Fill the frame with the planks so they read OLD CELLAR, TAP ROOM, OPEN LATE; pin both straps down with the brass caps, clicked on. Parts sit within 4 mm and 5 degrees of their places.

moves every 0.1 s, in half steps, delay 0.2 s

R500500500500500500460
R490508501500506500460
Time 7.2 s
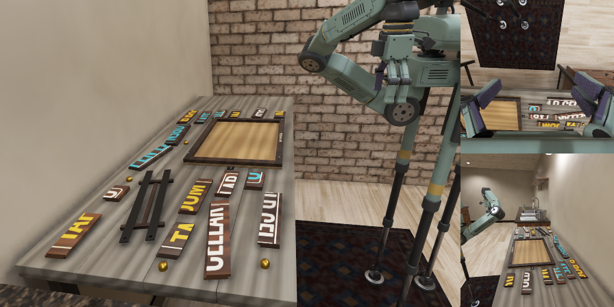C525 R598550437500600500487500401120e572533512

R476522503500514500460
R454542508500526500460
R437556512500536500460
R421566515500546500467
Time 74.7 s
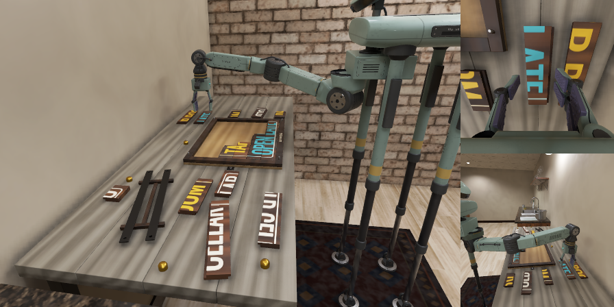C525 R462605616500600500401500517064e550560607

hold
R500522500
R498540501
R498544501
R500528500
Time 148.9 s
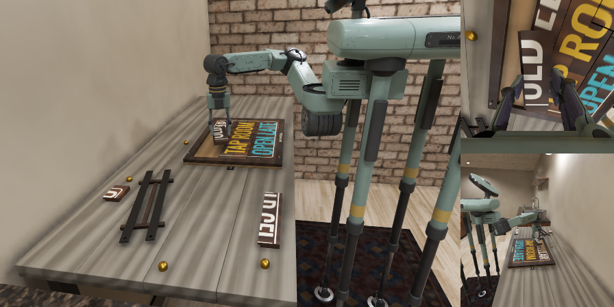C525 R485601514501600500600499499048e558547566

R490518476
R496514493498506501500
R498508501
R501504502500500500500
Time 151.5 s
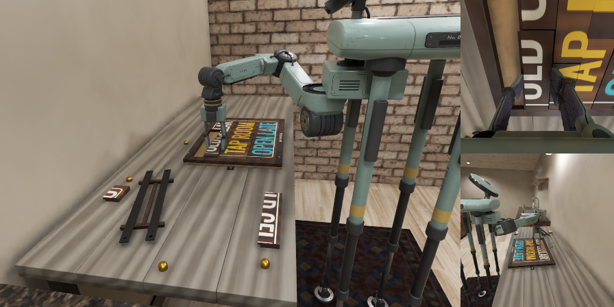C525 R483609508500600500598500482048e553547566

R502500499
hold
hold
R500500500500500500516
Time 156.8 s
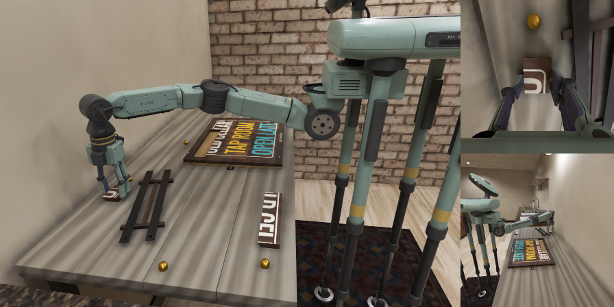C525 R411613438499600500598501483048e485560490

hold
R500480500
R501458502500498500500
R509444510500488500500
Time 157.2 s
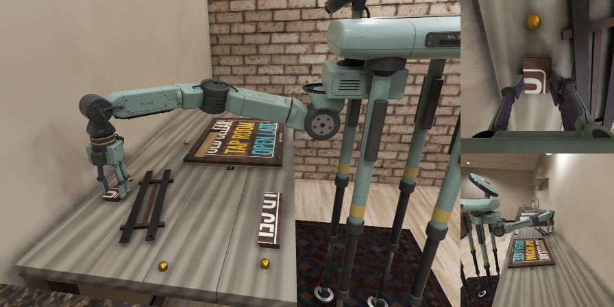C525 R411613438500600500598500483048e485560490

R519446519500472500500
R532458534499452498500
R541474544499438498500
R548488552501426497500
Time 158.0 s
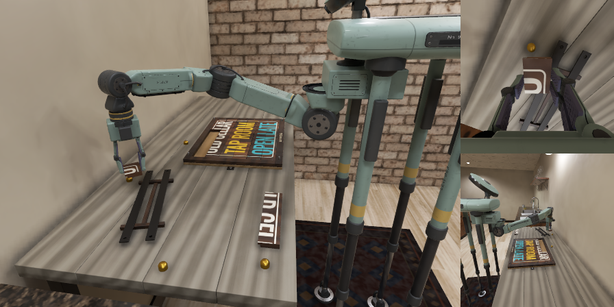C525 R424600451500600500588500548048e491552508

R556502558499414498500
R556502558499416498500
R557502560502414499500
R555500560502414499500
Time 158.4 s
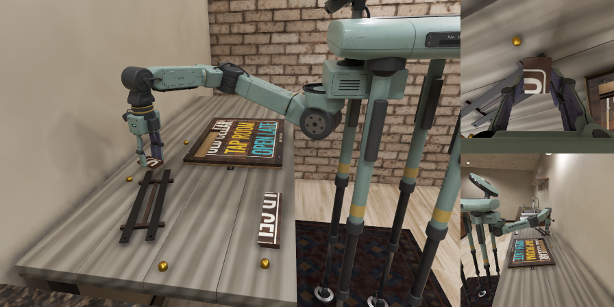C525 R437600465499600500537501593048e500553529

R554500558501414497500
R554500558499416498500
R556502558499416498500
R557500560501414497500e554510556
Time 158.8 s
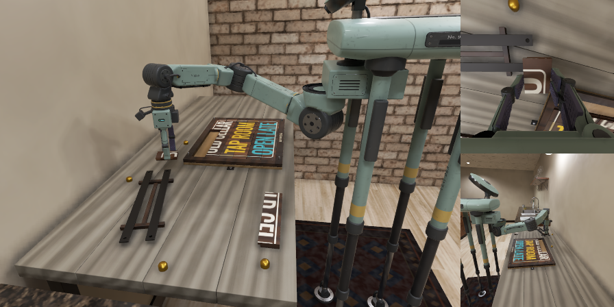C525 R447600476499600500485500599048e506555540

R557500560501414497500e560494550
R555500560501414497500e562500550
R554500556499418498500e566490544
R548506552499424498500e561498539
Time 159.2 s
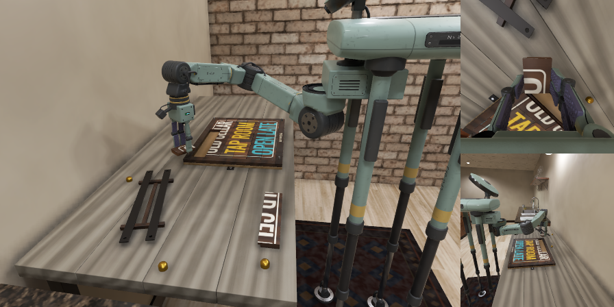C525 R459600488499600500430499572048e518557552

R542510545500436500500
R532516534499452498500
R520518523501468497500e526504515
R509518510502482499500e518484505
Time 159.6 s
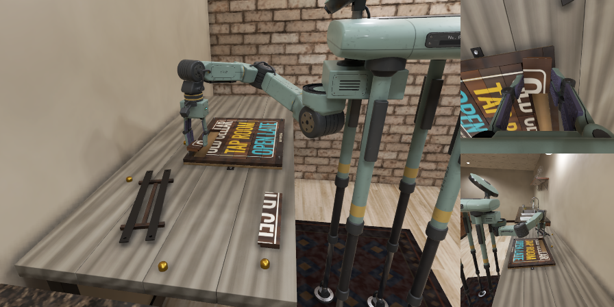C525 R469602499499600499403500525048e532559562

R503514503e513480500
R500510500500500500500e506490500
R500506500
hold
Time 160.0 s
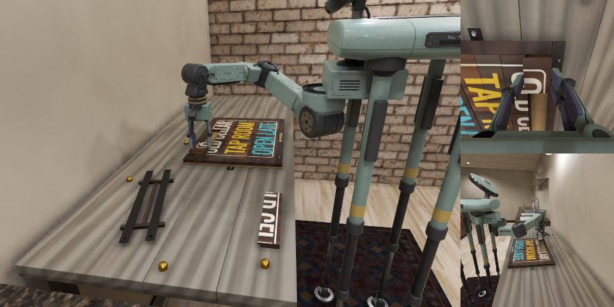C525 R470605500500600500402500518048e535556562

hold
hold
R500504500
R499510498
R497514499
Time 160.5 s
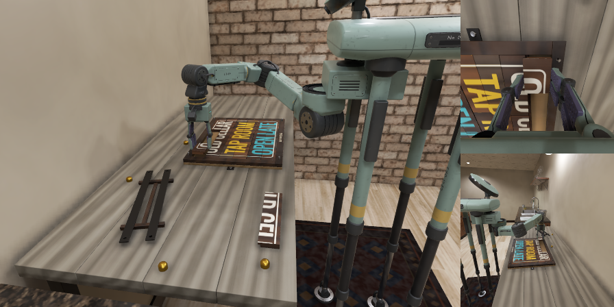C525 R470605500500600500402500518048e535557562

R498516501
R497510499
R497504497
R497502497
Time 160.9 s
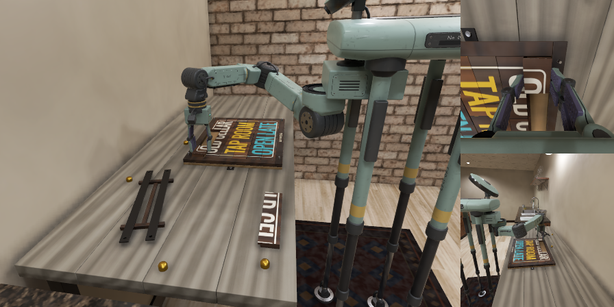C525 R470608500500600500402500518048e534558563

R497504499
R500506500
R500506500
hold
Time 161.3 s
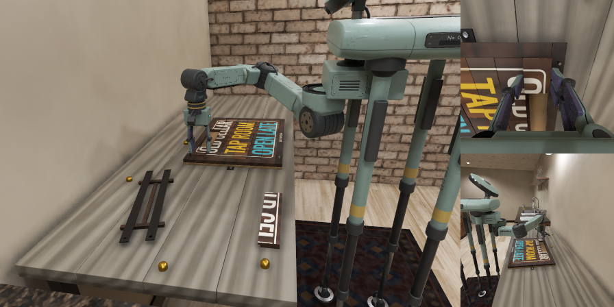C525 R469609500500600500402500518048e534558562

hold
R499500498500498500516
hold
hold
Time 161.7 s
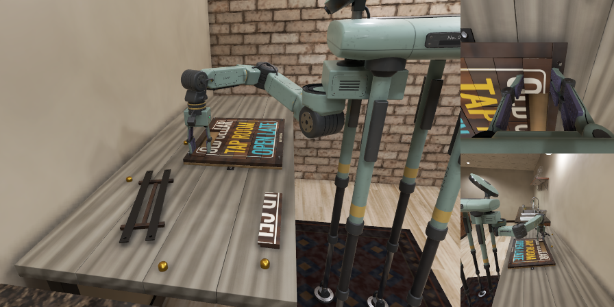C525 R469609500500600500402500518050e534558562

hold
hold
hold
R501498502
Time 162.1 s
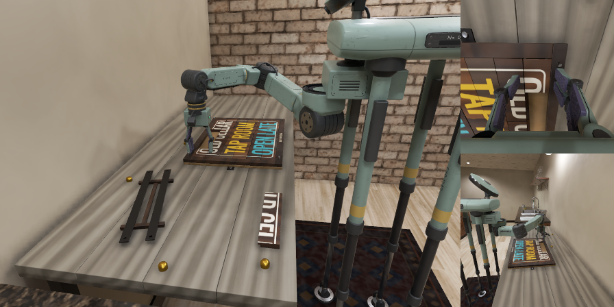C525 R469609500500600500402500517064e534558562

R501484502
R500466500
R500456500
R500458500
R500474500
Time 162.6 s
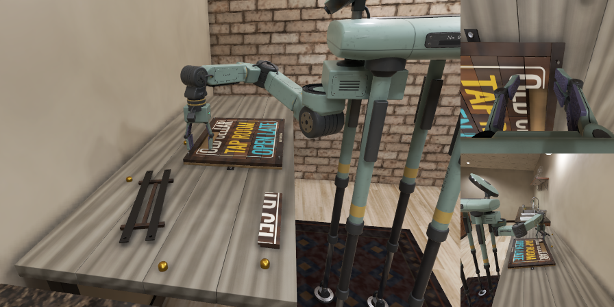C525 R469604500500600500402500517064e534556562

hold
hold
R500500500
B497504500
B491511500
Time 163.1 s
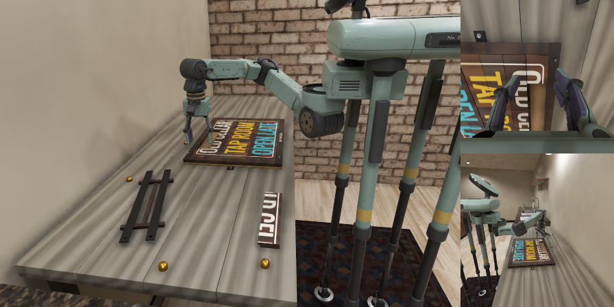C525 R469600500500600500402500517064e534554561

B485519500
B479527500
B475533500
B472537500
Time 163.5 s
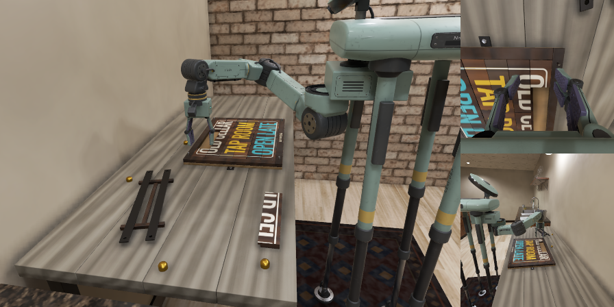C525 R473600494500600500402500517064e538554553

B469540500
B468541499
B470540499
B472537500
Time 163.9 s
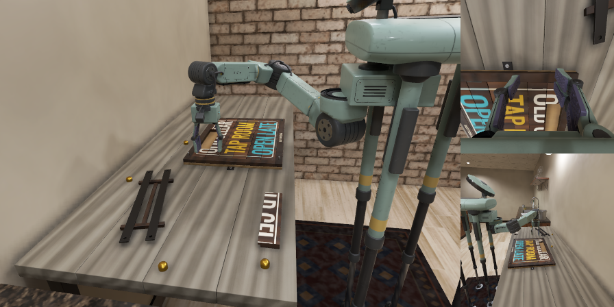C525 R482600476500600500402500517064e548554535

B476531500
B480525500
B485519500
B492511500
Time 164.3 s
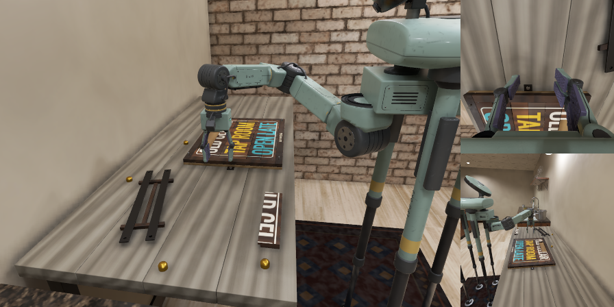C525 R490600460500600500402500517064e555554520

hold
hold
hold
hold
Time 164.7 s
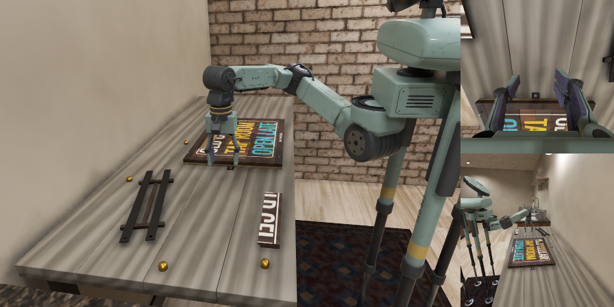C525 R492600456500600500402500517064e557554517

hold
hold
R511500482
R525500460
R540502435
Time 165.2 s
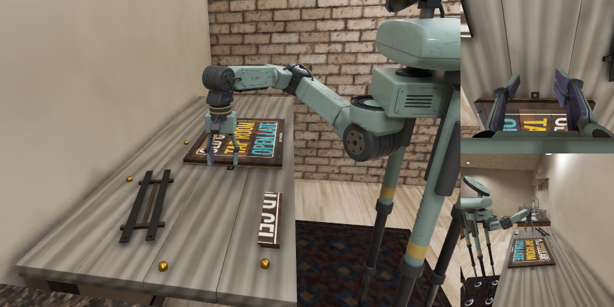C525 R492600456500600500402500518064e557554517

R552502414
R562502398
R569502388
R571502387e446482456
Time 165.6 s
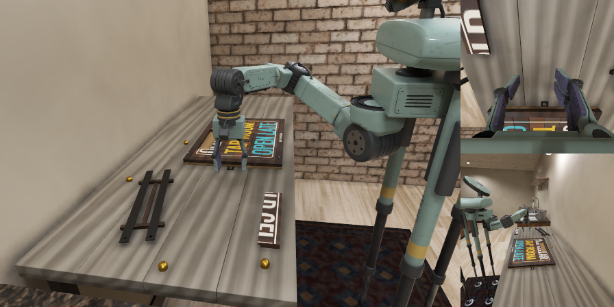C525 R501601441500600500402499518064e552550513

R569502388e429500449
R561506396497502499500e432500444
R555510409e436504443
R540512435e444520455
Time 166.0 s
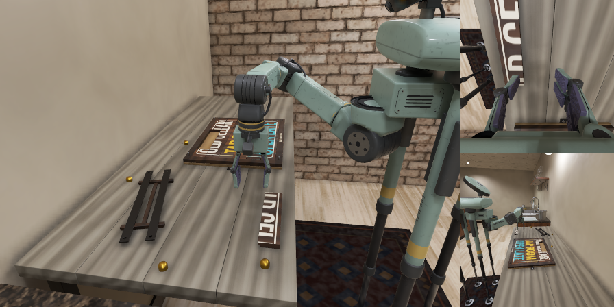C525 R515601418499600501402499518064e539547503

R526514456e459522469
R512516479
R506514492
hold
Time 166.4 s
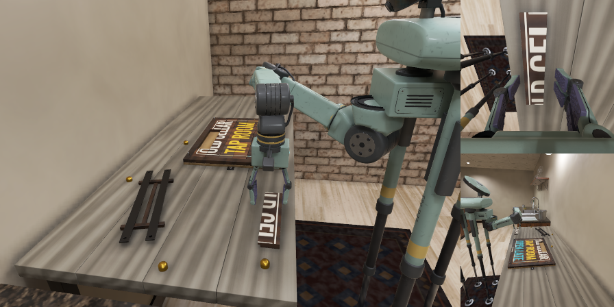C525 R523604406500600500402500518064e531550495

R500504500
hold
hold
hold
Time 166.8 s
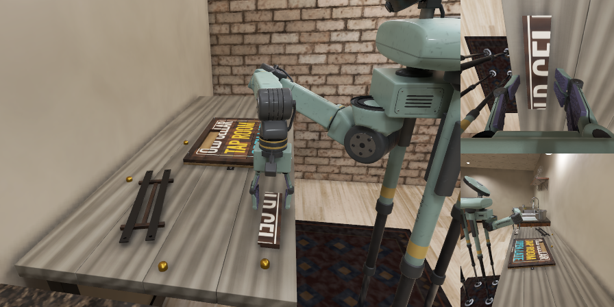C525 R523605405500600500402500518064e531550495

R500520500
R500538500
R500540500
R500526500
